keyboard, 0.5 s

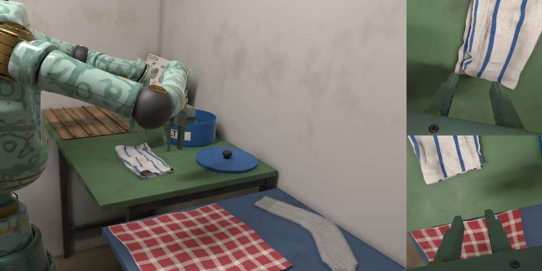R -60 420 1123, 0 100 1, 86 0 50, 30. L -196 459 1368, 0 100 0, -87 0 -50, 45. Base. Camera 537, 2 32 95, 100 -7 0

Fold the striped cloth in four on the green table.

R> a2 r12 s32 L> a23 r3 s12
